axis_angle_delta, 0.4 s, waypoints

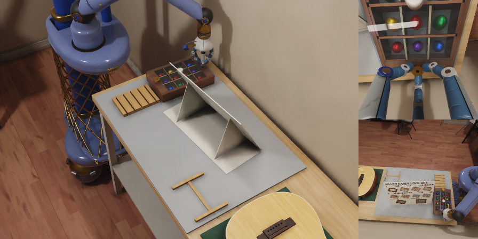R 426 409 82, 1 0 -100, -82 57 -1, 19, tips 0 -19 146, 15 9 145, -14 8 146. Base. Camera 1755 -520 1441, -58 35 -73, 52 86 0

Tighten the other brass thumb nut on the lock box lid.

position: -0.1 -0.1 0.1; rotation: 0.01 0.00 -1.00 51.4; gripper: 0.4; thumb: 0.0 1.2 -0.5; index: -1.3 -0.7 -0.7; middle: 1.4 -0.9 -0.8
base: 0.0 0.0 0.0
